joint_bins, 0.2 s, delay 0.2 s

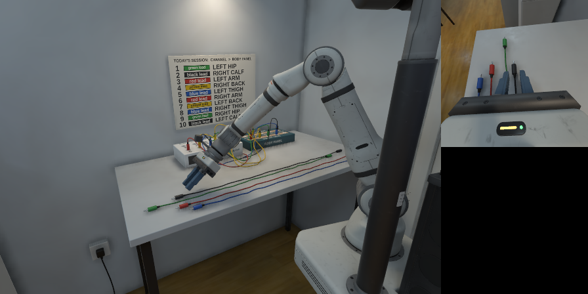R joints -49 22 112 76 39 66, 336 522 44, -16 75 -65, 98 22 0, 23. Torso joints 271. Base. Camera -399 573 427, 92 -22 -32, -24 -97 -4

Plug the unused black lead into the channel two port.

125 133 126 134 125 123 52 128 128 128 128
